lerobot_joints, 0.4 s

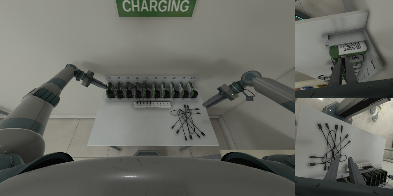R joints 34 73 -47 100 109 -78 14, 457 -398 221, -15 55 -82, 0 83 56, 28. L joints 55 38 -54 37 108 -84 -105, 694 371 135, 1 -69 -72, 100 0 1, 11. Torso joints 911. Base. Head 0 56. Camera 127 0 804, 56 0 -83, 0 -100 0
{"right_j1.pos": 34.2, "right_j2.pos": 72.7, "right_j3.pos": -47.2, "right_j4.pos": 100.3, "right_j5.pos": 108.9, "right_j6.pos": -78.3, "right_j7.pos": 14.0, "right_grip.pos": 22, "left_j1.pos": 55.1, "left_j2.pos": 38.4, "left_j3.pos": -54.5, "left_j4.pos": 37.3, "left_j5.pos": 108.1, "left_j6.pos": -83.5, "left_j7.pos": -105.1, "left_grip.pos": 8, "t1.pos": 911.1, "forward.pos": 0.0, "left.pos": 0.0, "turn_left.pos": 0.0, "pan.pos": -0.1, "tilt.pos": 56.0}

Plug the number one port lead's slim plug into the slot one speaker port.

{"right_j1.pos": 34.2, "right_j2.pos": 72.7, "right_j3.pos": -47.2, "right_j4.pos": 100.3, "right_j5.pos": 108.9, "right_j6.pos": -78.3, "right_j7.pos": 14.0, "right_grip.pos": 22, "left_j1.pos": 55.0, "left_j2.pos": 37.9, "left_j3.pos": -54.3, "left_j4.pos": 36.2, "left_j5.pos": 108.1, "left_j6.pos": -83.6, "left_j7.pos": -105.9, "left_grip.pos": 0, "t1.pos": 911.2, "forward.pos": 0.0, "left.pos": 0.0, "turn_left.pos": 0.0, "pan.pos": -0.1, "tilt.pos": 55.9}
